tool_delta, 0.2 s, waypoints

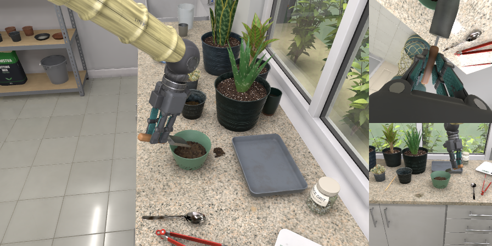R -76 526 571, -31 92 -22, 54 -2 -84, 19. Camera 1603, 0 65 76, 100 0 0

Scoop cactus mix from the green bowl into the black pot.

R510481490500482497481
